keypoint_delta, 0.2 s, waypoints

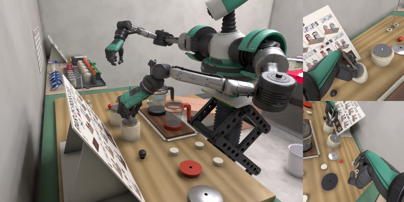R -177 242 1133, 1 100 0, -45 0 -89, 11, tips 17 28 106, 17 66 108, 7 43 74, -10 40 66, -22 39 60. L -76 348 758, -5 95 30, 99 0 16, 7, tips 15 -36 123, 24 -58 125, 7 -59 125, -10 -43 56, -22 -42 51. Base. Camera 466, 0 36 93, 100 -1 0

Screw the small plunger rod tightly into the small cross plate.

R499500500499501496503501504i500501500m500500500r500500500l500500500 L485503500520500492536500510t502480493i498509497m499511495r500500500l500500500 B500500500
